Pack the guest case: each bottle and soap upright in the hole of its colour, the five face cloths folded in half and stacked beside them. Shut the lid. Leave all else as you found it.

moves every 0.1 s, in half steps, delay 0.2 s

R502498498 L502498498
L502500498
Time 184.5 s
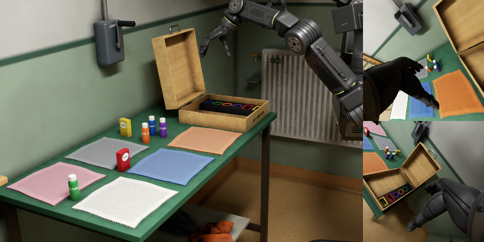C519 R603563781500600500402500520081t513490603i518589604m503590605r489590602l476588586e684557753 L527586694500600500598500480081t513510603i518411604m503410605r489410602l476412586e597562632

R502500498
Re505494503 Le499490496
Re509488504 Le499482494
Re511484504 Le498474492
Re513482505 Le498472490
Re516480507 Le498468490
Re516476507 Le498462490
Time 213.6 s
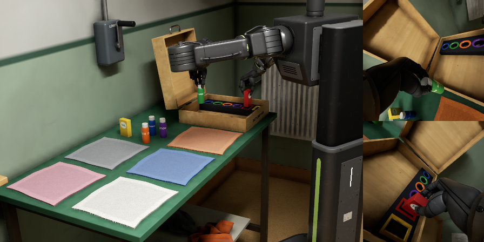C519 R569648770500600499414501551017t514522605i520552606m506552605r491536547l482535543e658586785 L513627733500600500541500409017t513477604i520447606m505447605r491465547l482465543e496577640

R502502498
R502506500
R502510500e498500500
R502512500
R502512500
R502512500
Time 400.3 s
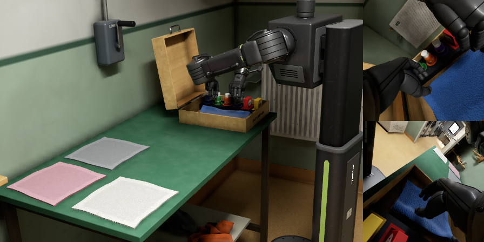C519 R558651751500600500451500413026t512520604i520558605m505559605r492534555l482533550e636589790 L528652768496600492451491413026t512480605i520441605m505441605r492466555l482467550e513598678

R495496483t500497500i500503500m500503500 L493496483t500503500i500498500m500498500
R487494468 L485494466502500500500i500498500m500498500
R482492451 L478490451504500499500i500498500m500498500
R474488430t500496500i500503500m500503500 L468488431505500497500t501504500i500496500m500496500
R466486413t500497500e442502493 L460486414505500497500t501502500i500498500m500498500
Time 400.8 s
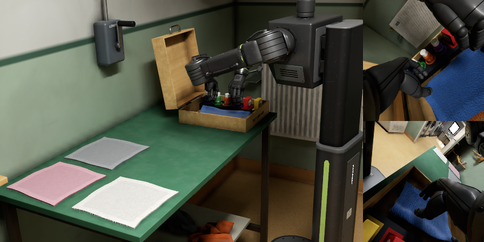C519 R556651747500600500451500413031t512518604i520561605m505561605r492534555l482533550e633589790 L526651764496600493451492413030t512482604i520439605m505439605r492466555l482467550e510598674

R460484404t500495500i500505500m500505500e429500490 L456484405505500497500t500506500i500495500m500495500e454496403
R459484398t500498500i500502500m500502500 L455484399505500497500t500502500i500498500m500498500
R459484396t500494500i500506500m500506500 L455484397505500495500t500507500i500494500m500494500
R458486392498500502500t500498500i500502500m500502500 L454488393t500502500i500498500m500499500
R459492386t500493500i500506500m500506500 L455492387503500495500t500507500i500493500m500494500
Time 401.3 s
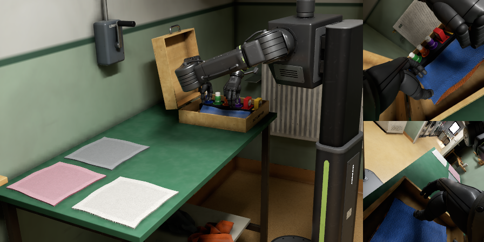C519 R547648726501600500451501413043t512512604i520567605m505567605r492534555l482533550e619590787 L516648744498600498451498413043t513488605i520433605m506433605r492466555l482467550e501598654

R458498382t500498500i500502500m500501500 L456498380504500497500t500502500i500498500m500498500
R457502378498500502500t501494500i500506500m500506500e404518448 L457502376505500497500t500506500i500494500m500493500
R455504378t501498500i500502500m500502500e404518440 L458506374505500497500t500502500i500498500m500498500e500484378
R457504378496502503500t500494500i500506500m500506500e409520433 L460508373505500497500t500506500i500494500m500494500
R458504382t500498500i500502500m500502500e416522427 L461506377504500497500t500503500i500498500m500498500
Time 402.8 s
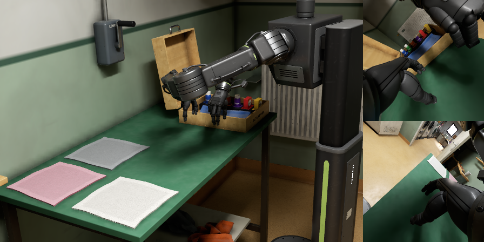C519 R530649681499600498451498413066t513500605i520578605m506578605r492534555l482533550e584597762 L500649698502600505450505413066t512500605i520422606m506422605r492466555l482467550e502591606

hold
L502500502
R505500503 L503500504
hold
hold
L504498501
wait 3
B500502500
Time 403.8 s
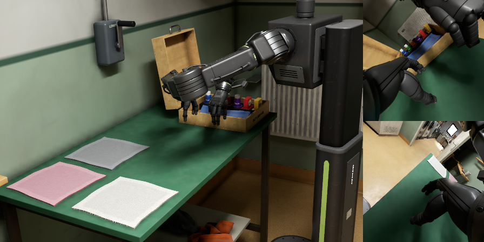C519 R530649681499600498451498413066t513500605i520578605m506578605r492534555l482533550e584597763 L500649698502600505450505413066t512500605i520422606m506422605r492466555l482467550e502592607

B499506500
B497513500
B496520500
B495526499
B494532499
B492538500
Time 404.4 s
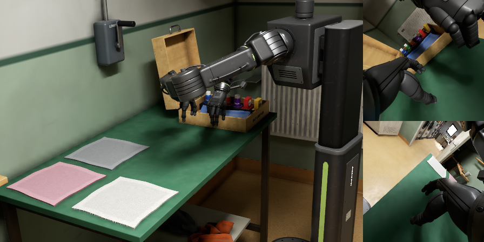C519 R526649674499600498451498413066t513500605i520578605m506578605r492534555l482533550e580597755 L496649691502600504450505413066t512500605i520422606m506422605r492466555l482467550e498591599

B491544500
B490548499
B490552499
B489556500
B488559500
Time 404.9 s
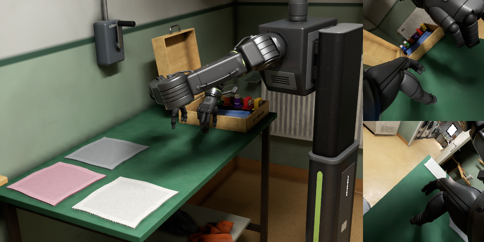C519 R516649655499600498450498413066t513500605i520578605m506578605r492534555l482533550e568597734 L486649672502600504450505413066t512500605i520422606m506422605r492466555l482467550e485592578

B488561499
B488563499
B487563499
B487563499
B487563499
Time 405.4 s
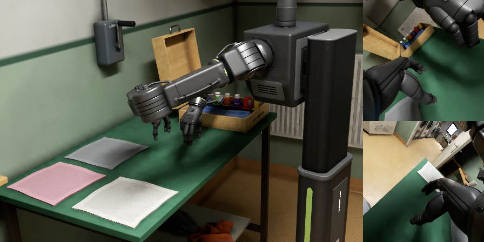C519 R499649626499600498450498413066t513500605i520578605m506578605r492534555l482533550e552597704 L469649643502600505450505414066t512500605i520422606m506422605r492466555l482467550e468592549

B488561500
B488558500
B489556499
B490553499
B491548500
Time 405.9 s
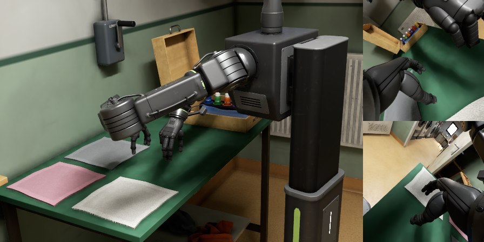C519 R482649596499600498450498413066t513500605i520578605m506578605r492534555l482533550e536597675 L452649614502600505450505414066t512500605i520422606m506422605r492466555l482467550e452592520

B491543500
B492538499
B494532499
B495526500
B496520500
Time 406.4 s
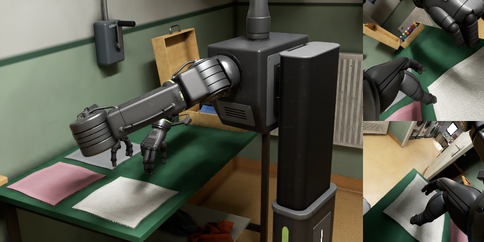C519 R470649575499600498450498414066t513500605i520578605m506578605r492534555l482533550e524597655 L440649592502600505450505414066t512500605i520422606m506422605r492466555l482467550e440592500

B497513500
B499506500
hold
hold
hold
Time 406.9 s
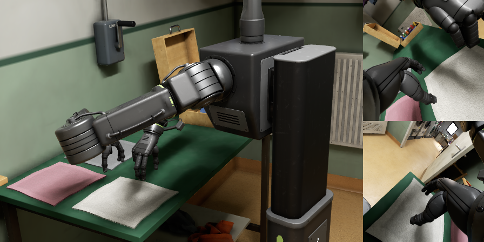C519 R466649568499600498450498414066t513500605i520578605m506578605r492534555l482533550e521597650 L436649586502600505450505414066t512500605i520422606m506422605r492466555l482467550e437592495

hold
hold
hold
hold
hold
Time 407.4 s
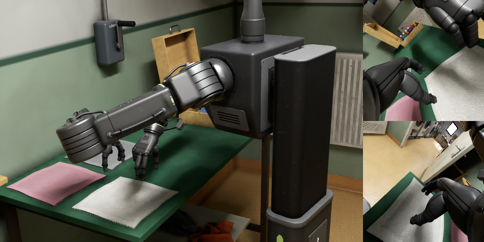C519 R466649569499600498450498414066t513500605i520578605m506578605r492534555l482533550e521597650 L436649586502600505450505414066t512500605i520422606m506422605r492466555l482467550e437592495

R502502498 L502502500
R499506494 L499506496
R496514491 L496514491
R493524487500502500500t500501500 L493522487500502500500i500499500
R490534480 L490534482t500495500i500502500m500502500l500500499
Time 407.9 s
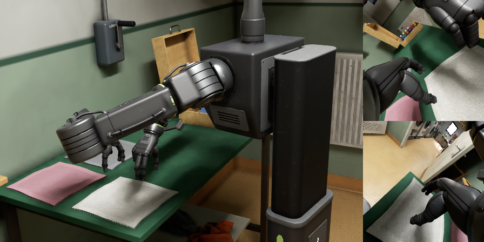C519 R466650568499600498450498414066t513500605i520578605m506578605r492534555l482533550e521598649 L436650586503600505450505414066t512500605i520422606m506422605r492466555l482467550e437592494

R487542474t500501500 L487542478498502500500t500499500i500501500m500501500l500499500
R486548472500504502500i500499500m500499500 L487548474498502500500t500497500m500502500
R484550471 L487550474t500501500m500499500
R487552474498504502500 L489554476498502502500
R489552478e501540465 L490554482m500499500l500501500
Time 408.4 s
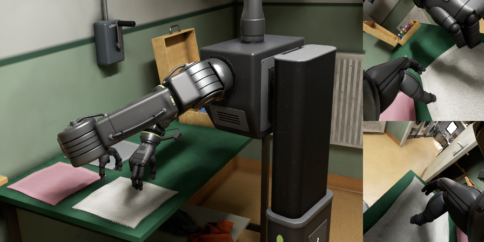C519 R463658564499600498448498414065t513501605i520578605m506578605r492534555l482533550e519603643 L433658582503600504448505414062t512498605i520423606m506423605r492466555l482467550e438594493

R493550487e510546469 L494550489500502502500
R498542492e511542475 L499542494500502500500
R502532498e513532483 L502530498
R504520499e510524488 L502518500
Re507516493 L502510500
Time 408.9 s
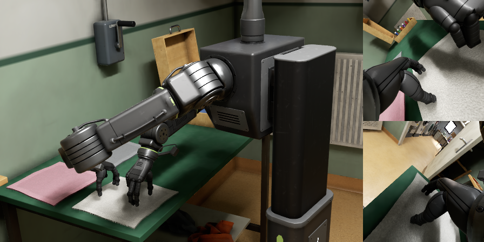C519 R461669560499600497447497415064t513501605i520578605m506577605r492534555l482533550e520611637 L432669578503600504447505415063t512498605i520423606m506422605r492466555l482468550e439598494

R502504500
hold
hold
hold
hold
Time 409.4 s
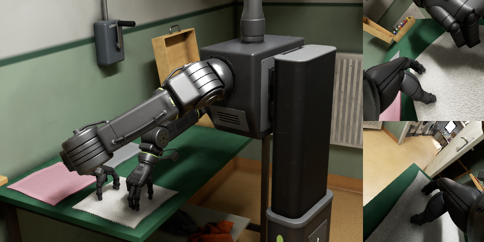C519 R461670560498600497447497415064t513501605i520578605m506577605r492534555l482533550e521613636 L431671578503600504447504415063t512498605i520423606m506422605r492466555l482468550e440599495

R504502501 L504500501
R504504501 L504502501
R502506500 L504504501
R502506500 L502506500
R502508500 L502506500t501500500
hold
Rt500501500
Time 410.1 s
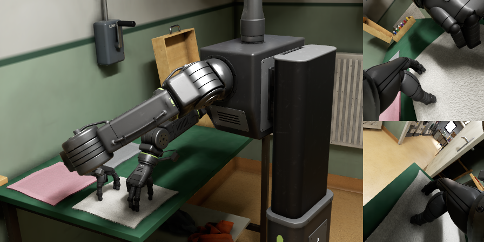C519 R461671560498600498447497415064t512501604i520578605m506577605r492534555l482533550e521614636 L432671578502600503447504415064t512499605i520423606m506422605r492466555l482468550e440599495

hold
L502504500
Lt502499500
hold
Rt501502500
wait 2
R502504502500500500500m499501500 L502504500500500500500
Rt501502501
R502504500502500498500t500505501i500499500m500499500 L502504500498500500500t501497501m500501500
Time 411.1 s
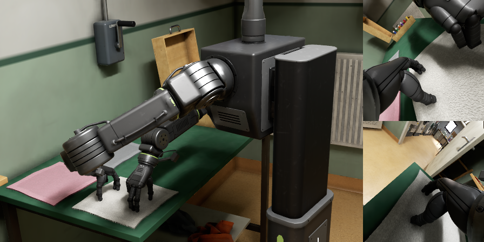C519 R461671560499600498447498415064t512501604i520578605m505577605r492534555l482533550e521614636 L432671579502600503447504415064t512499604i520423606m506422605r492466555l482468550e440599495

R502506500t500510501i500496501m500496500r500500499l501500499 Lt501492501i500502500m500503500l500500499
Rt501515500i500494501m500494500r500500497l501500498 Lt501486500i500505500m500506499r500500498l501500498
Rt501517500i499493501m500493500 Lt501483500i499506501m499507500
R502504502l500500498 Lr500500497l501500498
Rt501515500i500494500r500500498l500500498 Lt501484499i500506500m500505500l501500498
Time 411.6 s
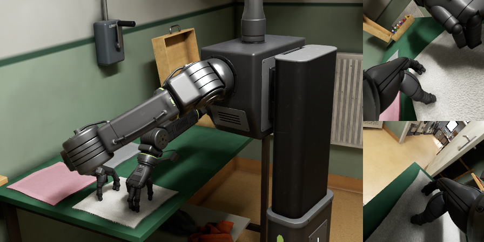C519 R461671560500600499447499415059t512504605i520576606m505575605r492534553l482533548e520613635 L431671578501600502447502415058t512496605i520426606m506426605r492466554l483468549e439599496

Rt501514499i500494499m500495499r500500498 Lr500500498
R502506502t501513499i500493499m500495499r500500498l501501498 Lt501486499i500505499m500505499r500500498l500500498
Rt501514498i500494499m500495499r500500498 Lt501485498i500506499m500506499r500500498l500500498
Rt501515498i500493500m500494500r500500498l500500498 Lt501485498i499506499m500507499r500500498
Rt501515498i500493500r500500498l500500498 Lt501485498i500506499m500506499r500500498l500499498
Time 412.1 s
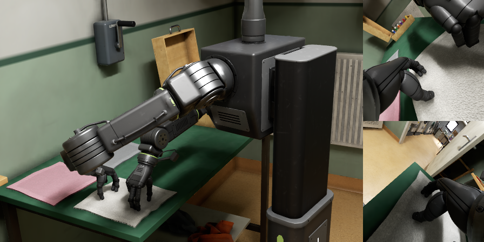C519 R461671560500600499447499415046t512510604i520570605m505568604r492534550l483534545e520613635 L431671578502600502447502415042t512487604i520432605m505433604r492466550l483467545e439599496

R502504500t501514498i500493500m500494500 Lt501487499i500506500m500506500r500500498
Rt501513498i500492499m500494499r499501499l500501499 L504504501t501488499i500506500m500505500r499499498
Rt501511498i500492499m500494499 Lt501489498m500504500l500499499
Rt501509498i499492499m500494499r500501499 Lt501487497i499506499m500505499
R505506503t501508499i499492500m500495500r500501499l500501499 Lt501488498r500499499
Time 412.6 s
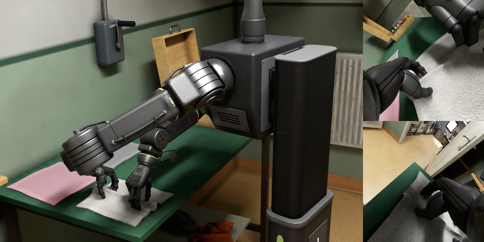C519 R461671560499600499447499415028t513523603i520565605m505562604r492534548l482534543e520613635 L431671578502600502447502415030t512482604i520438605m505439604r492466548l482466544e439599496

Ri499492499 Lt501493499i500503500m500503500l500499499
Rt501503500m500497500r500501499 Lt500497500m500501501r500499500l500499500
Rt500500501 Lt500499500i500501500m500500501l500500501
R503506504t500498501i500495500m500499500r500501500l500500501 Lt500500501r500500502l500501502
Rr500500501l500499501 L502504500l500500501
Rt500497501r500500502l500499502 L502506500t500502500r500501503l500500502
Rt500501500i500493499m500497500r500499502 Li500499501m500499501r500501507l501502506
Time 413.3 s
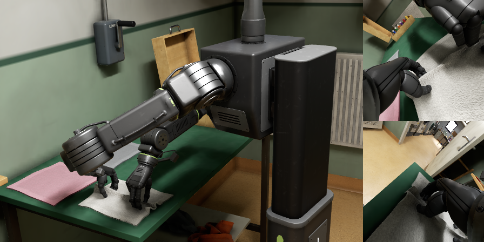C519 R461671560499600498447498415020t513528603i519562605m505558604r492536547l482535543e521614635 L432671579502600502447503415022t513476604i519441605m505442604r492465549l482466544e439599496

Rt501506498i500491498m500495499r500500501 L502504500t500496499i500501500m500501500r500501505l501502505
Rm500495499r500500499l500500499 L502504500t501491498i500504499m500504499r500500501l501501501
Rt501506498i499491499 Lt501488498i500505499m500505499r500500498
Rt501505499m500497499r499501498l500501499
R505506503i499492499m500497499 Lr500500498l500500498
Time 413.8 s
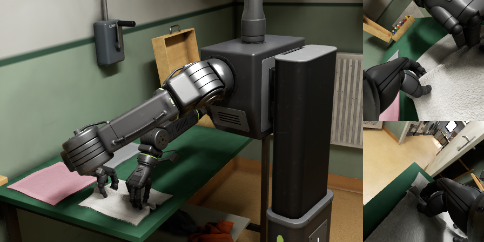C519 R461672560499600498447498415014t513531602i520560605m505555604r492535548l481534544e521614635 L432672578502600502447503415019t513475603i520442605m506444604r492466553l482467548e439599496

Rt500503499i499491498 Lt501492498i500504499m500504499r500500498
Rt500503499m500497499 L502504500t500493498i500504499r500500498l500500498
Rm500497500 L502506500i500504499m499504499r500500498l500499498
Lr500500498
Rt501503499 Lt500494498i499504499m499504499r500500498l500499498
Rt501504499i500491498 Lm500504499r500499498
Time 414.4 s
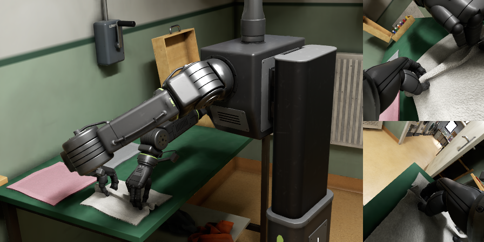C519 R461672560499600498447498415010t513534602i520559605m506553604r491536547l481535543e521614635 L432672579502600503447503415009t513467602i519445604m505447604r492466548l482466543e440600496

Ll500499499
R505508503502500500500i499490498 L500504498i500504500
R505506503m499497499 Lm500504499r500499499
hold
Lt501494498i499505499m500505499
R503508505 L500506498r499499499
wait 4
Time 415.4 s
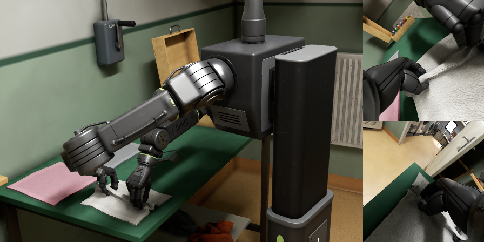C519 R461672560499600498447498415009t513534602i519559605m505552604r491536547l481535543e521614635 L432672579502600503447504415006t513465602i519446605m505448604r491464547l482465543e440600496

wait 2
R503504504 L500502498
R503500504e505510497 L500498498
R503492504e510512498 L500492498i500505499
R505484503t501504499e510510500 L500482498t501494498
R504470501m500497499e503500504 L502470498m499504499
R504460499t501505499i500496499 L504460499i499504499m499504499
R504450499 L504452499
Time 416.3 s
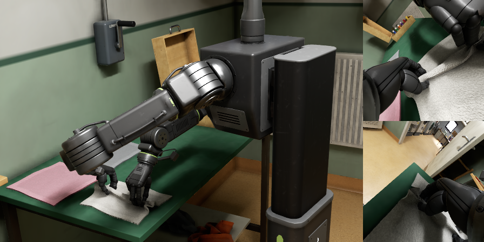C519 R461669560499600499447498415006t513534602i519552604m505552604r491536547l481535543e522615635 L432669578502600502447503415004t513465602i520448605m505449604r491464547l482465543e439598495

R502442502m500496499 L502444500i499504499
R502438502t501505498i500495499 L502440500t501494498m500504498
R502436502 L502440502
R505436503t501506498 L503438504
R506440509m500496498 L505440507i500505499
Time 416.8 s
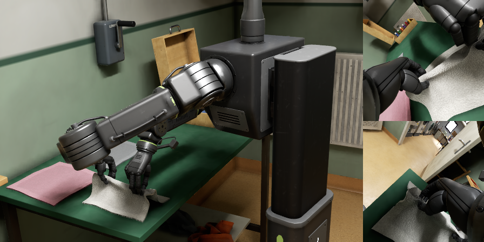C519 R461658560499600499447499415005t513534602i520551604m505551604r491536547l481535543e520611638 L431659578502600502447503415004t513465602i519448605m505450604r491464547l482465543e439594492

R507444523 L505444517
R509454535 L508452529500498502500t501493498
R511466547500498500500 L509462543
R513478555m500496499 L510472551498498502500
R514484560502498500500 L511480557498498500500i499505498m500505498
